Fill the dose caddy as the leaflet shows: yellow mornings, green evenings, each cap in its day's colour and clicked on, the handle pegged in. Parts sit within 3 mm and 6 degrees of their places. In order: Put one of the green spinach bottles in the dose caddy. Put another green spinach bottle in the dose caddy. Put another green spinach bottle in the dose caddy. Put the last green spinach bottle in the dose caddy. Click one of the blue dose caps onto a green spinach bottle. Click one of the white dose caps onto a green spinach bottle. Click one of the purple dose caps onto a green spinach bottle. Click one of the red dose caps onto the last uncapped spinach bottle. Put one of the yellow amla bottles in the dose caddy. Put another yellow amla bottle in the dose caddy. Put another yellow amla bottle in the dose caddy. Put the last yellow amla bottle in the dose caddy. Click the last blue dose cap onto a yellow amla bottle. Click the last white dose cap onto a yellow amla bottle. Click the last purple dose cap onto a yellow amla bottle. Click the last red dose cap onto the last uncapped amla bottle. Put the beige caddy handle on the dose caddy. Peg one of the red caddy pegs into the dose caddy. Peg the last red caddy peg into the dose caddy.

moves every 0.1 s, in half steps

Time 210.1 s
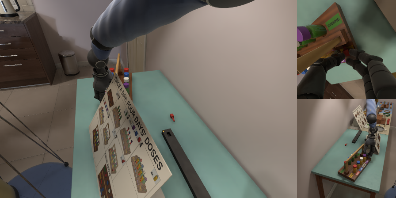C539 R448620405495594534459529414005t500485676i515516678m485509676e515488302

R508500502499500479500i500492497m500501500e498490539
R512498503496500476500e497478561
R513498505490502481500t500503498i500493497m500501500e495478569
R514498508481502487500m500501500e489470590
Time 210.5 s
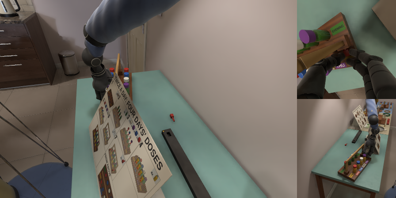C539 R451621406508595530463530412005t500485676i515516678m485510677e514485313

R510498509471504492500i500492497
R506498510467506493500t500506498i500491497m500499499
R501498511466506495500t500508497i500488495m500496498
R502498509470504496500t500509497i500486495m500495498
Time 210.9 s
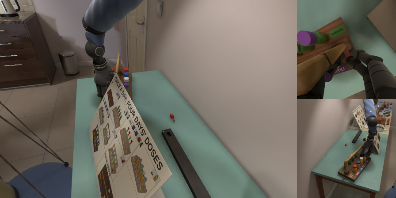C539 R452621407512599507461511409003t500487675i515517678m485508675e510477336

R500498506478502496500
R500498502488502497500m500499500
R500498500t500505498i500487495
Ri500488495m500502500
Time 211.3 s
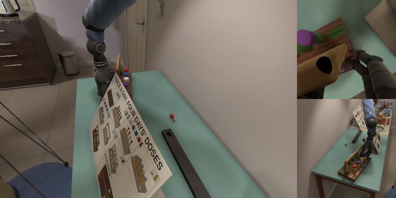C539 R452622407513599500461505408002t500487675i515517678m485506675e507476345

Rt500504499i500489496m500502501
Rt500503499i500492497
Rt500501499i500497499m500499500
Rt500499500i500501500m500499500
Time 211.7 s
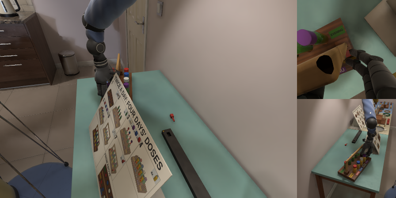C539 R452622407513599500461505408003t500487675i515518679m485507675e507476345

Rt500498500i500502500m500501499
Rt500496500i500503500m500503500
Rt500495500i500503500m500504500
hold
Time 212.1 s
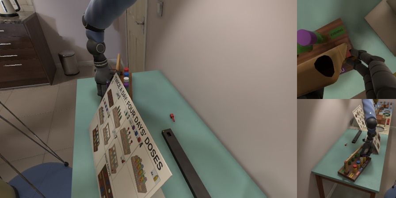C539 R452622407513599500461505408008t500485675i515521679m485510675e506476345

Rt500495501m500502500
Ri500499500
R501496498t500496501
R501492496t500496501
R499482496t500496501
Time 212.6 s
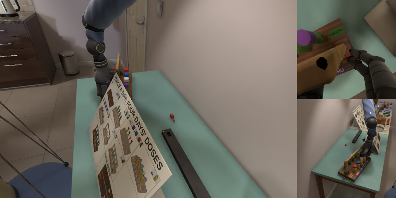C539 R452621407513599500461505408012t500482675i515521679m485511675e507476345

R497468497
R487454493e498464491
R480448491
R481464493m500504501
